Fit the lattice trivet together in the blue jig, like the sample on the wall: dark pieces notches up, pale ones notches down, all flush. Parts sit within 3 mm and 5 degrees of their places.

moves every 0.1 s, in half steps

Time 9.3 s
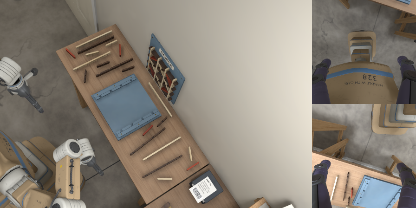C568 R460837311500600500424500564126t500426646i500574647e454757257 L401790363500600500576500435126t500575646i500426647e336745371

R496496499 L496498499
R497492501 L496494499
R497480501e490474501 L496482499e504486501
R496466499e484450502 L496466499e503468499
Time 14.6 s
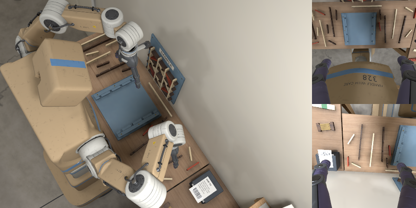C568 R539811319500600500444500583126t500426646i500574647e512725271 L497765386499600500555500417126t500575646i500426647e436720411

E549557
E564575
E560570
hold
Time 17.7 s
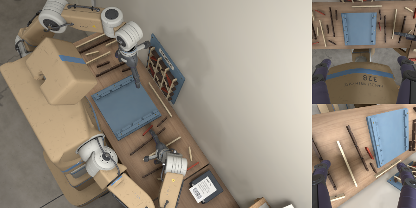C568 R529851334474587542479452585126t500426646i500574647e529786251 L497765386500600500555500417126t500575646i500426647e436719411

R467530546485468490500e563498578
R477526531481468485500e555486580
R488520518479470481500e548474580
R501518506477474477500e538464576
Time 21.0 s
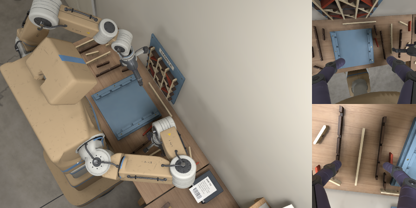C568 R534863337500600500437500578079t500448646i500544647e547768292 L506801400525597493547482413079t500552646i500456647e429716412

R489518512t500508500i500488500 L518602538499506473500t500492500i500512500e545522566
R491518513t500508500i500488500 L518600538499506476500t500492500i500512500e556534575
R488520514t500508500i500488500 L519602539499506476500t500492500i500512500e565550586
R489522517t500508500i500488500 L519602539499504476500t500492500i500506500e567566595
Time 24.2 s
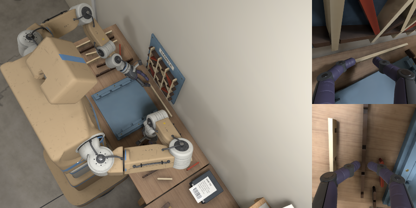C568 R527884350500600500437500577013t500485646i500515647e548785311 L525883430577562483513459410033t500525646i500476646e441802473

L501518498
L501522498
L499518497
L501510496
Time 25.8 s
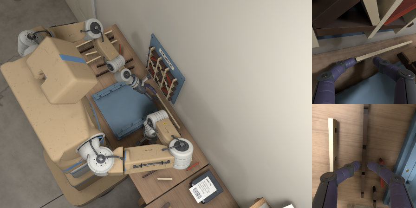C568 R527885350500600500437500577013t500485646i500515647e548785311 L537888412576562483514459410033t500525646i500475646e452809459

L524496461
L522498459
L522498459
L522496459
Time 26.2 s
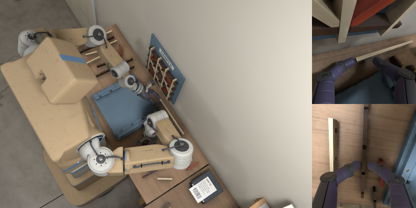C568 R527885350500600500437500577013t500485646i500515647e548785311 L542889404576562483514459410033t500525646i500475646e456811451

L522494459
L519496464
L514498471
L510496478
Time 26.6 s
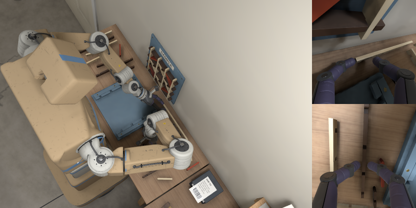C568 R527885350500600500437500577013t500485646i500515647e548785311 L547889397576562483514459410033t500525646i500475646e459812443

L507496486
L501494496
L496494502
L494484506
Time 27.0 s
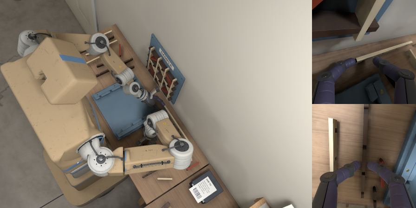C568 R527885350500600500437500577013t500485646i500515647e548785311 L548888396576562483514459410033t500525646i500475646e460812442

L494476506
L495470504
L496470502
L497478501
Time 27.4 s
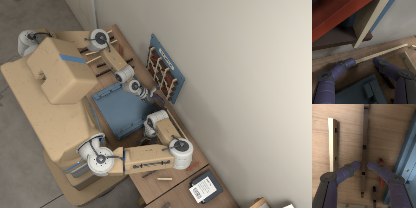C568 R527885350500600500437500577013t500485646i500515647e548785311 L547882396577562483514459410033t500525646i500475646e460809445

hold
L497496501
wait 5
L496496502
hold
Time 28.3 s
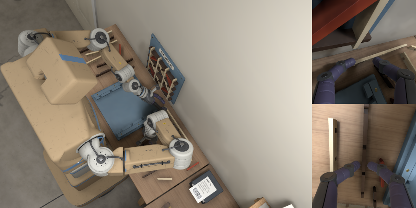C568 R527885350500600500437500577013t500485646i500515647e548785311 L547882396576562483514459410033t500525646i500475646e460808445

hold
L497498501
R497502501 L491498506499500502500t500491500i500504500
R497510501501498498500 L479496517499500504500
R496514499 L462494535501498510500t500496500i500504500
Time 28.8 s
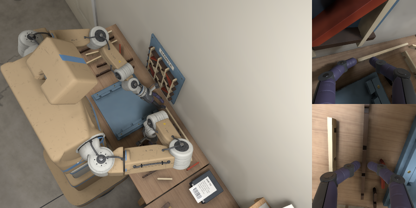C568 R527886350500600500436500577013t500485646i500515647e548786311 L545882399575564483515459410022t500517646i500478646e460808447

R497516501 L446494553501498517500t500497500i500504500
R497514501 L432494566501498524500i500504500
R497512501 L423492576501496527500i500504500
R497506501 L418492580501496527500
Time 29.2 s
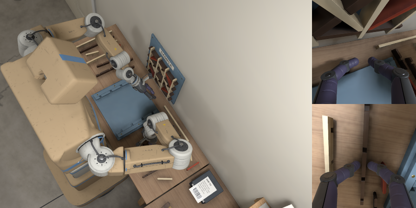C568 R527890350500600500436500577013t500485646i500515647e548789311 L531882413564575485523463410016t500516646i500483646e454801460

L417494582500496529500t500493498i500510497
L416494583502496530500t500498499i500503499
L417494582502496530500t500495498i500508497
L417494582502496530500t500504502i500497502
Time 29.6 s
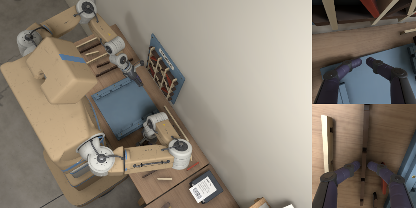C568 R527890350500600500436500577013t500485646i500515647e548789311 L514881430549586487532469411005t500511644i500489644e446794472

L417496582503496531500t500504502
L416496583503496531500i500495502
L417496582503496531500
L414494582503494531500e463464526
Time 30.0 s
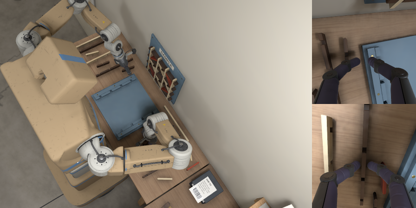C568 R527890350500600500436500577013t500485646i500515647e548789311 L497881447531595491541478411014t500516646i500485646e437787480

L418494580503494528500e467468521
L416496583503494531500
L416498583503494531500
L418498580504494529500
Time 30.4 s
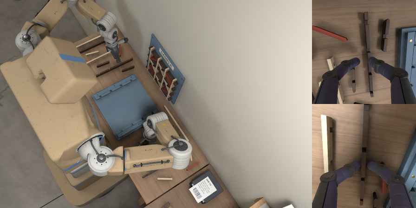C568 R527890350500600500436500577013t500485646i500515647e548789311 L479881464512599493548489413014t500516646i500485646e429782484

L418498580504496529500
L418498580504496529500
L417498582507494529500
L425500573507494526500
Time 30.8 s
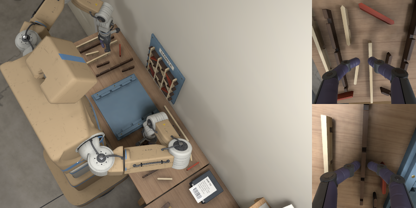C568 R527890350500600500436500577013t500485646i500515647e548789311 L462881481492600497552502415014t500516646i500485646e424779486

L432504566506496523500
L449508548505498518500
L466512530503498514500
L481512514503498509500
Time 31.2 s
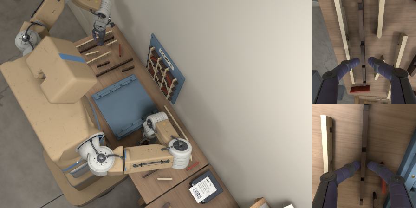C568 R527890350500600500436500577013t500485646i500515647e548789311 L453883490481598498553509416014t500516646i500485646e423780486

hold
hold
hold
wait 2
L501496496
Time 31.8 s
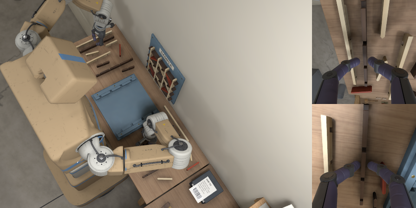C568 R527890350500600500436500577013t500485646i500515647e548789311 L452884490480598500553511416014t500516646i500485646e425781486

hold
L501498496
L499498497
hold
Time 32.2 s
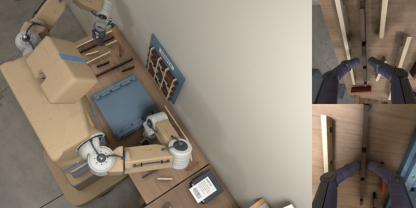C568 R527890350500600500436500577013t500485646i500515647e548789311 L453884490480598500553511416014t500516646i500485646e425781486

hold
R498500499t500506500i500495500
hold
Rt500506500i500495500
R498494496t500501500i500499500
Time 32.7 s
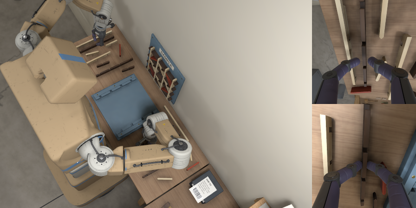C568 R527890350500600500436500577006t500489647i500512647e548789311 L453884490480598500553511416014t500516646i500485646e425781486

R497480498t500508496i500488495
R496464502t500516491i500476487
R491458511500492500500t500521488i500469482
R482462517499482502500
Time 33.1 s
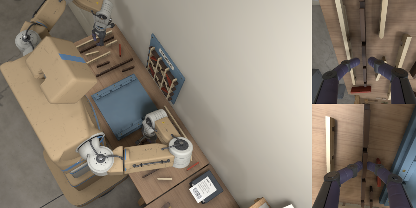C568 R526883352500600500433500574002t500492645i500510646e548785312 L453884490480598500553511416014t500516646i500485646e425781486

R474470528499472502500
R467476536502464501500
R465482539502460501500
R465486539501460503500e486488553
